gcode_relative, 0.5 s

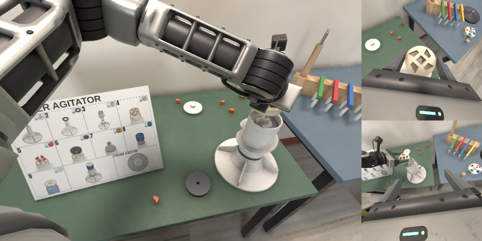R 420 -292 490, 59 49 -65, 64 -77 0, 110. L 536 -32 302, 72 -20 -66, -28 -96 -1, 76. Base. Head 23 45. Camera 115 32 583, 65 28 -71, 40 -92 0

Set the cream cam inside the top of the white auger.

T2 G91 G1 X5.0 Y-10.5 Z-33.1 A0.0 B0.0 C0.0 S73.8
